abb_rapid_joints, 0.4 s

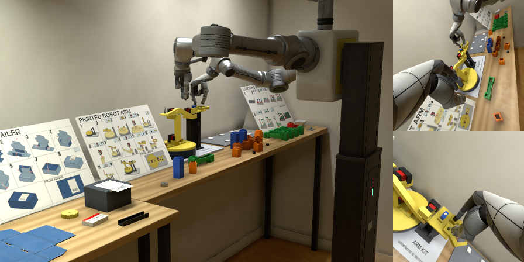R joints 56 26 -52 101 30 -88 59, 697 -19 247, 1 0 -100, 99 17 1, 12, tips 15 30 134, 16 70 135, 7 47 80, -11 44 71. L joints 48 93 -48 131 91 -47 5, 532 315 322, 0 0 -100, -67 74 0, 20, tips 16 -32 134, 25 -68 135, 7 -69 135, -11 -44 71. Torso joints 815. Base. Camera -759 2057 604, 57 -80 -20, -82 -58 0
T_ROB_R: MoveAbsJ [56.5,26.0,-51.6,100.8,30.2,-88.0,58.6], vmax, fine, tool0;
T_ROB_R: g_MoveTo 11.7;
T_ROB_R: Set_thumb [15.3,30.4,134.0];
T_ROB_R: Set_index [16.2,69.9,135.3];
T_ROB_R: Set_middle [7.0,46.7,79.6];
T_ROB_R: Set_ring [-10.7,43.6,71.0];
T_ROB_L: MoveAbsJ [48.4,92.7,-47.8,131.4,91.2,-47.1,5.2], vmax, fine, tool0;
T_ROB_L: g_MoveTo 19.9;
T_ROB_L: Set_thumb [15.6,-32.3,134.1];
T_ROB_L: Set_index [25.4,-68.2,135.2];
T_ROB_L: Set_middle [6.8,-68.7,135.4];
T_ROB_L: Set_ring [-11.2,-43.6,71.1];
Set_torso [814.7];
Set_base [0.0,0.0,0.0];

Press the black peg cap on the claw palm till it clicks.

T_ROB_R: MoveAbsJ [55.6,25.7,-52.1,99.7,30.0,-86.7,58.4], vmax, fine, tool0;
T_ROB_R: g_MoveTo 12.2;
T_ROB_R: Set_thumb [15.2,30.2,134.0];
T_ROB_R: Set_index [16.2,71.0,135.2];
T_ROB_R: Set_middle [6.9,47.0,79.5];
T_ROB_R: Set_ring [-10.7,43.8,71.0];
T_ROB_L: MoveAbsJ [48.6,92.3,-47.9,130.9,91.4,-47.4,4.9], vmax, fine, tool0;
T_ROB_L: g_MoveTo 20.0;
T_ROB_L: Set_thumb [15.4,-31.6,134.1];
T_ROB_L: Set_ring [-11.1,-43.5,70.6];
